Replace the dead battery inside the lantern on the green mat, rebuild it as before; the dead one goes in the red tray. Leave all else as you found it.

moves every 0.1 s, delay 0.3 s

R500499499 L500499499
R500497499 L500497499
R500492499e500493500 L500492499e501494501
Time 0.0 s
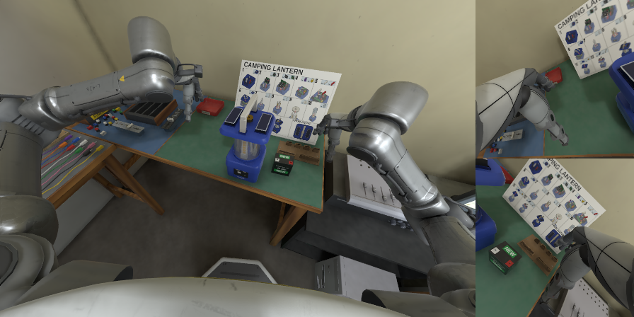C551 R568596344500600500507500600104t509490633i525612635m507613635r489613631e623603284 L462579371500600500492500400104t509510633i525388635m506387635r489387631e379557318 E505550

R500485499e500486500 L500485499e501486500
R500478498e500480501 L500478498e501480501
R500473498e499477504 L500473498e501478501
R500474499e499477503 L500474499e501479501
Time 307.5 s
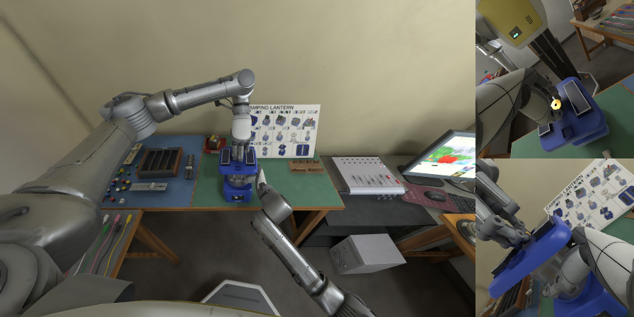C546 R498631359413523543544500590088t510499634i525603636m507603635r489604631e573648243 L499608359501600500504500600017t516466634i526433635m507433635r489453560e427559342 E508546

Rt499525500 L499497499501500500500t500501500e502495500
Rt499525500 Li500500499m500499500e502500501
Rt499525500 Lt500502500i500498500m500498500
Rt499525500 L500499499500499500500t500502500i500497500m500497500
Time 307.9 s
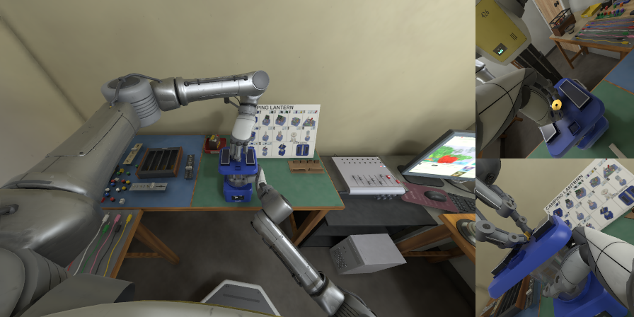C546 R498632359413523543544500590088t510499634i525603636m507603635r489604631e573648243 L499608359500600500524500597021t516468634i526430635m507431635r489453560e434548344 E508546

Rt499525500 L500497497500486500500i500498500e495489500
Rt499525500 L500495495500470500500t500502500r500501503e481482497
Rt499525500 L500495496501455500500r500501505e466493495
Rt499525500 L499497498501445500500r500501506e453501491
Rt499525500 L498498499500440499500r500502505
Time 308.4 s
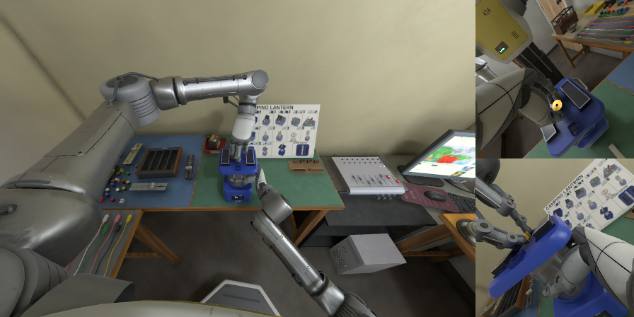C546 R498631359413523543544500590088t510499634i525603636m507603635r489604631e573648243 L499608359500600500522500598025t515470634i526428635m507429635r489453560e432546343 E508546

Rt499525500 L498499499500440498500e445491482
Rt499525500 L499499498500441498500r500502503
Rt499525500 L500499499500442499500r500501503e459475479
Rt499525500 L501499499501447499500
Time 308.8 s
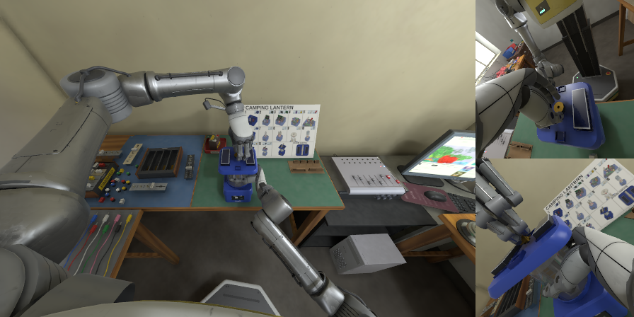C546 R498632359413523543544500590088t510499634i525603636m507603635r489604631e573648243 L499606359498600501446498584027t515471634i526428635m507428635r489455567e415543340 E508546

Rt499525500 L501498499501455498500
Rt499525500 L501498497501460498500r500500501
Rt499525500 L501499496500460499500e484516494
Rt499525500 L501499496501458499500e482546498
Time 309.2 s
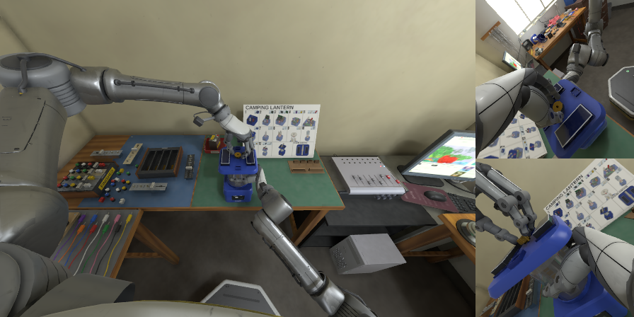C546 R498631359413523543544500590088t510499634i525603636m507603635r489604631e574648244 L499607359498600500402498518027t515471634i526428635m507428635r489457570e399533332 E508546

Rt499525500 L500500499501455498500e489550501
Rt499525500 L500499499502449499500
Rt499525500 L502499499501443500500
Rt499525500 L503499499502441500500
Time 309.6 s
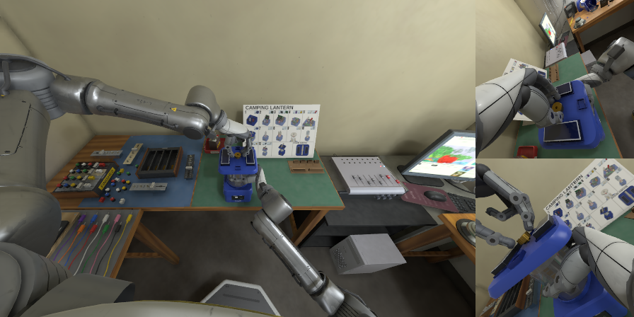C546 R498631360413523543544500590088t510499634i525603636m507603635r489604631e573648244 L499606358498600499408498461027t515471634i526428635m507428635r489457571e392537329 E508546

Rt499525500 L502501499502441500500t500499500m500501500
Rt499525500 L501502498502445500500t501496500i500504500m500505500e551510521
Rt499525500 L501503498501452501500e549500518
Rt499525500 L501502498501470502500t501496500i500504500m500501500
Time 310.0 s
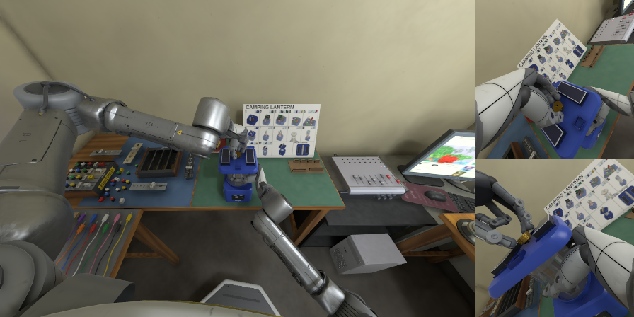C546 R498631360413523543544500590088t510499634i525603636m507603635r489604631e574648244 L499606359500600499462499407027t515471634i526428635m507428635r489457571e400548334 E508546

Rt499525500 Lt499500500i499500500m500501499
Rt499525501 Lt500494498i499502499m500504498r500500499
Rt499525501 L500500499500502500500t501489496i499505498m500508497r500500497e499495501
Rt499525500 L500500499500515500500t500491498i499504499m500506498e487488496
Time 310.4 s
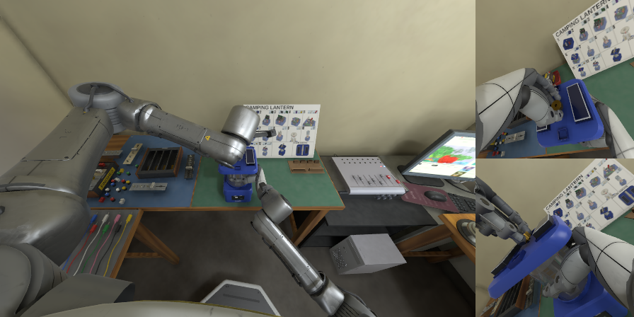C546 R498631359413523543544500590088t510499634i525603636m507603635r489604631e573648243 L499608359500600500526500403021t516467634i526431635m507430636r489457571e416550340 E508546

Rt499525500 L500499498500531500500t500492498i499504499m500506498r500500497
Rt499525500 L499499498500546500500t500492498r500500497e454502484
Rt499525500 L499500499499555500500t500490497i500505499m500507498r500500497
Rt499525500 L499500499499560500500t500488497i500506499r500500497e452493477
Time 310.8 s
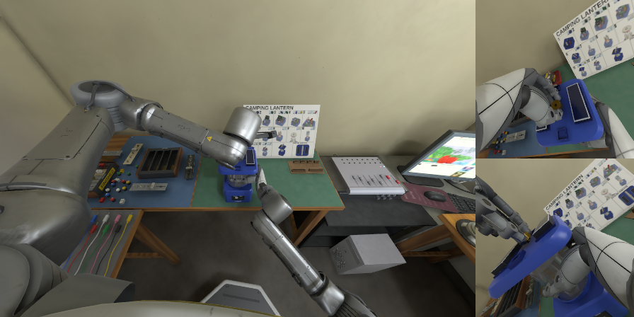C546 R498632359413523543544500590088t510499634i525603636m507603635r489604631e573648243 L499609359500600500520500402018t516466633i525432635m507431635r489457569e415548340 E508546

Rt499525500 L499499499500560499500t501487496i499506498m499508497r500499497
Rt499525500 L499499499500554498500t501486496r500499497
Rt499525500 L500500500499548499500t501487496r500499497
Rt499525500 L500500501499545499500t500487496r500499498
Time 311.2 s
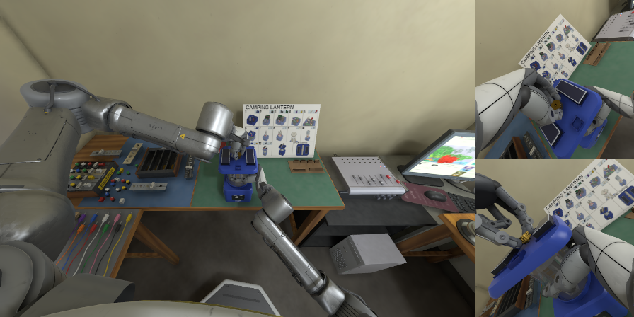C546 R498631359413523543544500590088t510499634i525603636m507603635r489604631e574648244 L499608359498600500458499409018t516466633i525432635m507431635r489457566e398546333 E508546

Rt499525500 L500499501499542499500t500487496
Rt499525500 L500499501499540500500t500487496r500498499e518486508
Rt499525500 L501499501499541500500t500487496
Rt499525500 L502499500499548500500t500487496
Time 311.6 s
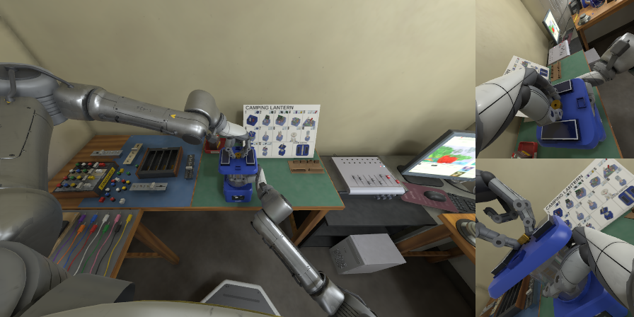C546 R498631360413523543544500590088t510499634i525603636m507603635r489604631e574648244 L498608359499600501404499471017t516465633i525432634m506432635r489455561e392536329 E508546

Rt499524500r500495501 L502499499499555500500t500487496e536528521
Rt499524500 L502499499499559501500t500487496
Rt499525500i500489501 L503499498499560501500t500487496e555520522
Rt499525500r500496500 L503499498498560501500t500487496e558514518
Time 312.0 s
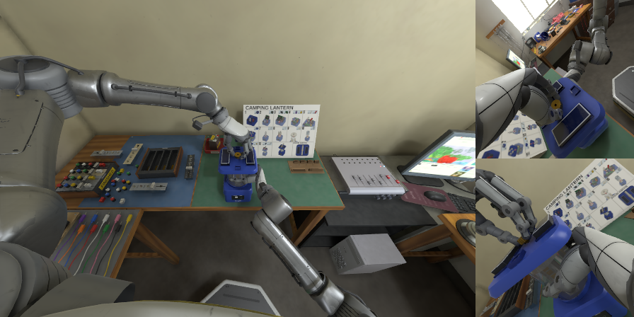C546 R498632360413523543544500590088t510499634i525603636m507603635r489604631e573648244 L498608360500600501405499532017t516465633i525431634m506432635r489453560e399537333 E508546

Rt499525501 L503499498499559502500t499487496
Rt500525501 L503499498499554502500t499487496e553506510
Rt500525501 L502499497500545502500t499491497i500504499m500505498e542497506
Rt500525500 L502498497500526501500t500497500i500501500m500501500
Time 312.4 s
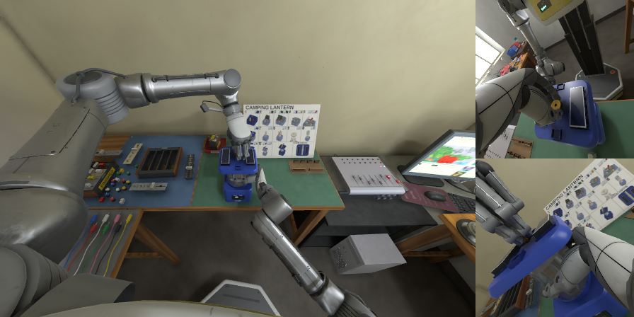C546 R498631359413523543545500590088t510499634i525603636m507603635r489604631e573648243 L498608360501600501462500592017t516465633i525432634m506432635r489453560e418545341 E508546

Rt500525500r500495501 L501497497500510501500t500501500i500499500m500499500
Rt500525500
Rt500525500 Li500499500m500499500
Rt500525501r500496500 Lt500500499i500499500m500499500
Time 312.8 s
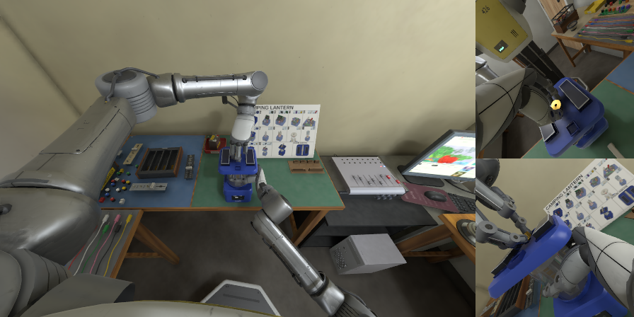C546 R498632359413523543544501590088t510499634i525603636m507603635r489604631e573648243 L498608360501600500522499598018t516466634i525431635m506432635r489453560e433545343 E508546

Rt500525501 Li500499500
Rt500525500 Lm500499500
Rt500525500
Rt500525500r500495501 Lt500499500i500501500
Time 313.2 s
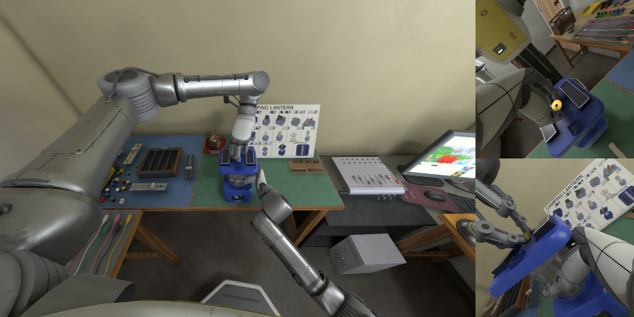C546 R498632359413523543544500590088t510499634i525603636m507603635r489604631e573648243 L499608359500600500524500597022t516468634i525430635m506430635r489453560e434544343 E508546

Rt500525500 L499499498
Rt500525501
Rt500525501r500496500
Rt500525501 Lt500498500
Rt500525500
Rt500525500 L500497498500489500500e496498500
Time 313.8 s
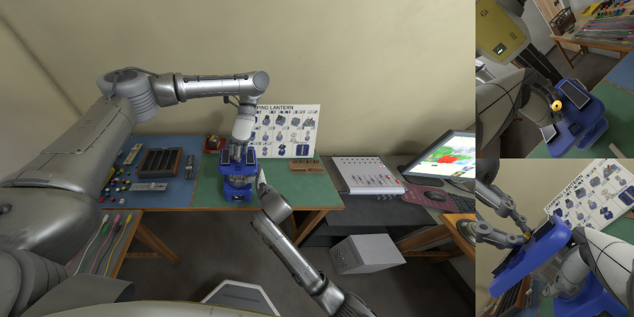C546 R498632359413523543544501590088t510499634i525603636m507603635r489604631e573648243 L498608359500600500524500597023t515469633i525430635m506429635r489453560e434544343 E508546

Rt500525500r500495501 L500495497500473500500t500498500
Rt500525500 L499495497500458500500t501497500e467494494
Rt500525500 L498497497500447500500e456493491
Rt500525501r500496500 L498498498500441499500t501496499
Rt500525501 L499499498500440499500e449488484
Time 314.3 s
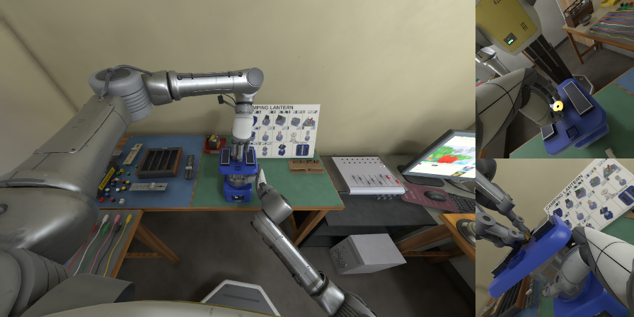C546 R498632359413523543544501590088t510499634i525603636m507603635r489604631e573648243 L499607359500600500499500600023t515469634i525430635m506429635r489453560e430543343 E508546

Rt500525501 L499500499500441499500
Rt500525500 L500500499501442499500e459475479
Rt500525500r500495501 L501499499501447498500
Rt500525500 L501498498501457498500e484466484
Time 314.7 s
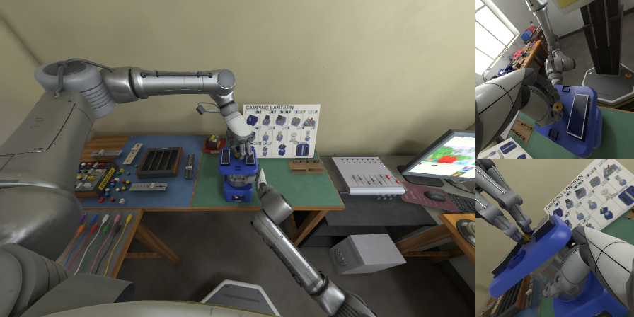C546 R498632359413523543544500590088t510499634i525603636m507603635r489604631e574648243 L499606359498600500425498566021t516467633i525430635m506429635r489453560e411539338 E508546

Rt500524500 L501499498501464498500e497463488
Rt500524501r500496500 L501499498501468499500t500500499e495478491
Rt500525501 L501499496500467499500t500501500e485515496
Rt500525501 L501500496500464499500e479549501
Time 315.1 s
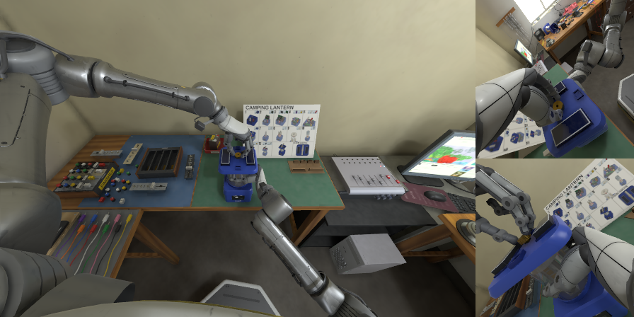C546 R498631359413523543544500590088t510499634i525603636m507603635r489604631e574648244 L498606359498600500400498502020t516466633i525430635m506429635r489453560e399526330 E508546

Rt500525500i499489501r500495501 L500500499501461499500t499503501i500499500m500499500r500502503e484559504
Rt500525500 L500500500502454499500r500502504
Rt500525500 L501499499502446500500
Rt500525501r500496500 L502499499502441500500
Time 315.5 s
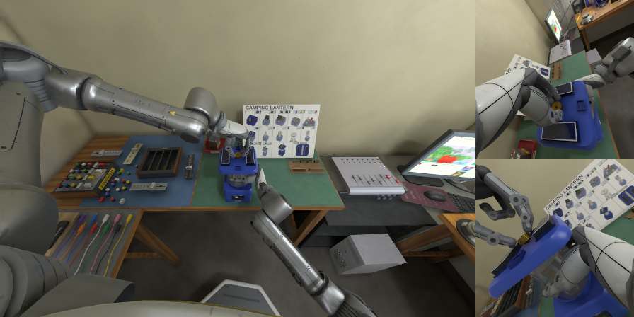C546 R498632360413523543544501590088t510499634i525603636m507603635r489604631e574648244 L498607358499600499411498454021t516467633i525430635m506429635r489453560e394529328 E508546

Rt500524501 L503500499501440500500i500498501m501500501r500501507e546512524
Rt500524501e503500504 L502502499501444500500t500497501m501503501
Rt500525500 L501503499502451501500m501505500e549507518
Rt500525500r500495501 L501504498501467502500t500497500i500503500m500502499
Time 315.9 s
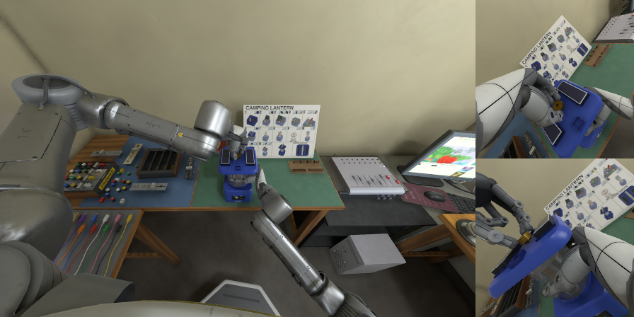C546 R498632360413523543544500590088t510499634i525603636m507603635r489604631e574648244 L498607359500600499469499405024t515469634i525429635m506428635r489455564e399544333 E508546

Rt500525500 L501500499501485502500t501492498i500506499m499504498r500500498
Rt500525501 Lt501485495i499509498m499506497r500500497
Rt500525501r500496500 Lt501488496i499506498r500500497
Rt500524501 L500499499500512500500t501489497i499506498m500506498r500500497
